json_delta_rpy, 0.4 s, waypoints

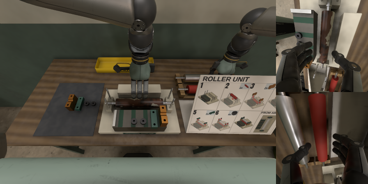R 527 -416 77, -9 1 -100, -100 0 9, 60, tips 0 -40 145, 23 38 147, 0 38 147, -23 38 147. L 420 -7 153, -16 1 -99, 99 0 -16, 54, tips 0 37 145, 23 -34 147, 0 -34 147, -23 -35 147. Base. Head 0 55. Camera 126 -1 558, 57 0 -82, 0 -100 0

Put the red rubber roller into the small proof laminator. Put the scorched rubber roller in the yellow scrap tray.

{"right": {"position": {"x": 1.1, "y": -3.6, "z": -38.0}, "rotation": {"roll": 0.0, "pitch": -0.1, "yaw": 0.0}, "grip": 0.47, "thumb": {"thumb_x": 0.0, "thumb_y": 1.2, "thumb_z": 0.0}, "index": {"index_x": 0.0, "index_y": -0.3, "index_z": 0.2}, "middle": {"middle_x": 0.0, "middle_y": -0.1, "middle_z": 0.1}, "ring": {"ring_x": 0.0, "ring_y": -0.8, "ring_z": -0.5}}, "left": {"position": {"x": -2.7, "y": -2.9, "z": -46.7}, "thumb": {"thumb_x": 0.0, "thumb_y": 0.0, "thumb_z": 0.1}, "index": {"index_x": 0.0, "index_y": -0.4, "index_z": 0.1}, "middle": {"middle_x": 0.0, "middle_y": -0.4, "middle_z": 0.0}, "ring": {"ring_x": 0.0, "ring_y": -0.4, "ring_z": 0.0}}, "base": {"forward": 0.0, "left": 0.1, "turn_left": 0.0}}
